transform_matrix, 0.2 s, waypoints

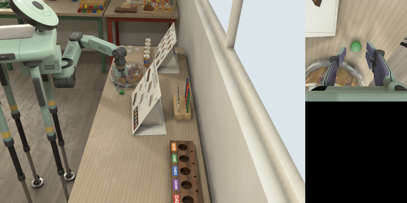R 571 71 56, 0 0 -100, -100 -9 0, 52. Base. Camera 369 -1531 1045, 21 80 -57, 97 -24 2
matrix: 0.087 -0.996 0.001 0.571 -0.996 -0.087 -0.001 0.071 0.001 -0.001 -1.000 0.056; gripper: 0.052
base: 0.000 0.000 0.000

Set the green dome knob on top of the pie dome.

matrix: 0.086 -0.996 0.001 0.572 -0.996 -0.086 -0.002 0.071 0.002 -0.001 -1.000 0.037
